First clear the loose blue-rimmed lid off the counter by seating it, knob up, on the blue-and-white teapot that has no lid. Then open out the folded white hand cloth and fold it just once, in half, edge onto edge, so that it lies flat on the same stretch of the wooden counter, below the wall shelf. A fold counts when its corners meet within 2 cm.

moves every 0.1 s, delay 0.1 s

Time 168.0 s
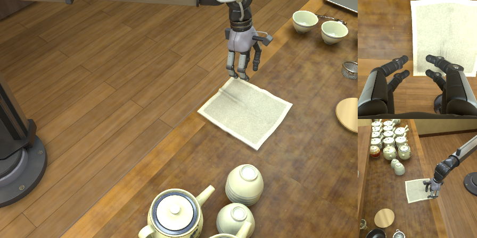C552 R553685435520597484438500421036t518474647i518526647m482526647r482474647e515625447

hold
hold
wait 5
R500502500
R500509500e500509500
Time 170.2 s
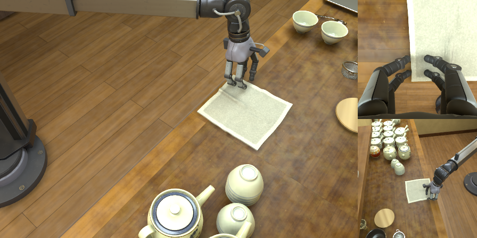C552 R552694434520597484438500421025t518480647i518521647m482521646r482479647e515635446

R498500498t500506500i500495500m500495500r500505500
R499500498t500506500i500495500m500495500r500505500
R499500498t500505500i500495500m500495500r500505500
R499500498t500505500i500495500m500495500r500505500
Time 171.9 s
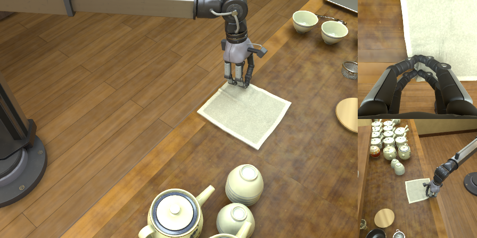C552 R551693433520596479439496421000t518498647i518507648m482507647r482493648e513635448

R497491500483499501500t500529480r500541470
R496489499483499502500
R496487497483499504500
R495486495483499506500
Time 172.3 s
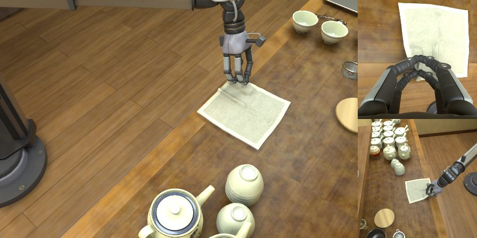C552 R549689431518588456440474424000t518498647i518507648m482507647r482493648e513635459

R494485495484499507500
R492484491484499508500
R489483487485500509500
R486484483487500509500
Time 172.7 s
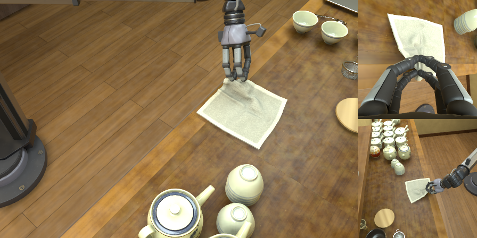C552 R546682427510577437445451432000t518498647i518507648m482507647r482493648e514635466

R483487480490500508500
R482494478496502506500
R482503476502504503500
R483512476509506502500
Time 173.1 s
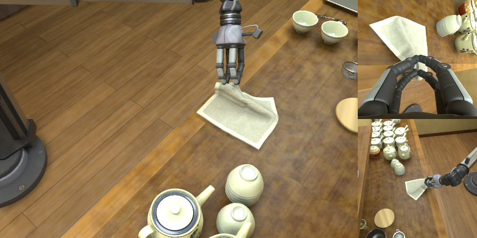C552 R538679417502573431448442437000t518498647i518507648m482507647r482493648e512635460

R484517478513507501500
R488519482515506500500
R490518486516505499500
R493514490514504498500
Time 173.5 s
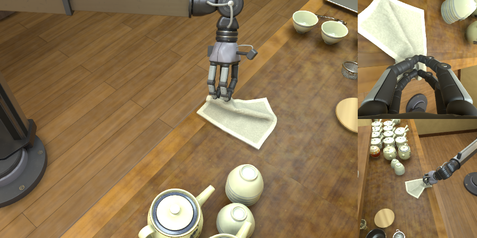C552 R532687410496585448443455431000t518498647i518507648m482507647r482493648e510635444

R496510494510503498500
R498505497506502499500
hold
R500500500
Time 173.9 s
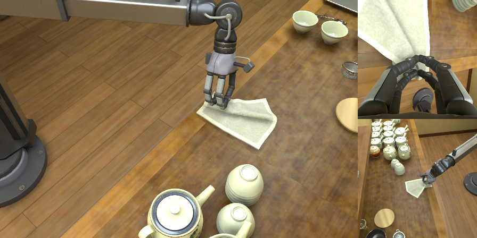C552 R531690408496590457440463429000t518498647i518507648m482507647r482494648e509634438

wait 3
Rt500524483i500463474m500465476r500536474
Rt500506493i500483488m500485489r500516488
Rt500486498i500509497m500509498r500490497
Rt500481500i500519499m500519500r500481499
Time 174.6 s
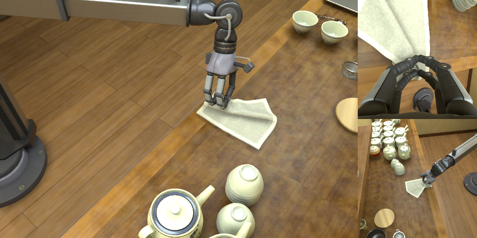C552 R531690408496590457440463429000t518496646i518506646m482508646r482492647e509634438

Rt500480501m500521501r500480500
Ri500514502m500515502
Rm500505501r500495501
hold
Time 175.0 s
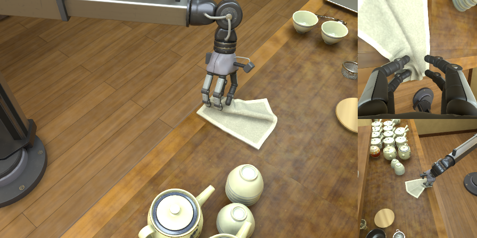C552 R531690408496590457440463429034t518475646i518525646m482527646r482473646e509634438

Rm500499500
Rr500501500
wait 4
R500495500e500496500
R500487500e500488500
R500481500e500482500
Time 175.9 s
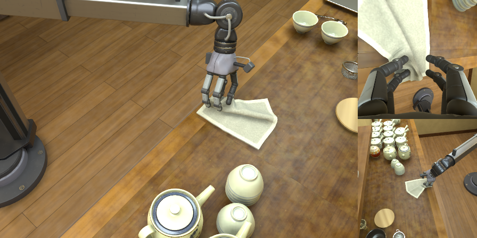C552 R531689408496590457440463429036t518474646i518526647m482526647r482474647e509632438

R500481500e500481500
R500487500e500487500
hold
hold
